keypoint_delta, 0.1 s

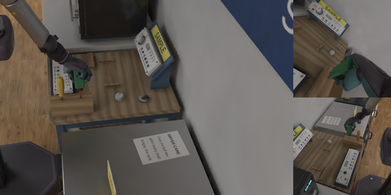R -243 1029 1308, 1 100 0, 98 -1 21, 36, tips 15 21 124, 24 72 125, 7 72 125, -10 42 56, -22 42 51. Base. Camera 1209, 3 65 76, 100 -5 0

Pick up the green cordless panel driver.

R500474500514499502485499496t504539485i498480494m499479492r500500500l501499500 B500500500
